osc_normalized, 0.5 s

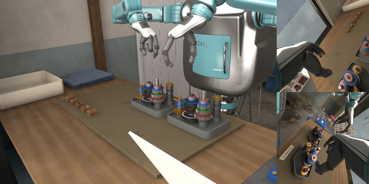R 421 -86 1030, 0 0 -100, 20 98 0, 39, tips 14 10 115, 15 84 116, 6 44 74. L 497 150 1055, 0 0 -100, -94 34 0, 60, tips 15 -9 124, 24 -84 125, 6 -84 125. Base. Camera 1048 652 1227, -57 -75 -34, -78 62 -6

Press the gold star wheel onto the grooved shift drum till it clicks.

[0.050, -0.121, 0.098, 0.000, 0.000, 0.000, 0.17, 0.000, 0.000, 0.000, 0.000, 0.000, 0.000, 0.000, 0.000, 0.000, 0.000, 0.000, 0.000, 0.000, 0.000, 0.000, -0.26, 0.000, 0.000, 0.000, 0.000, 0.000, 0.000, 0.000, 0.000, 0.000, 0.000, 0.000, 0.000]
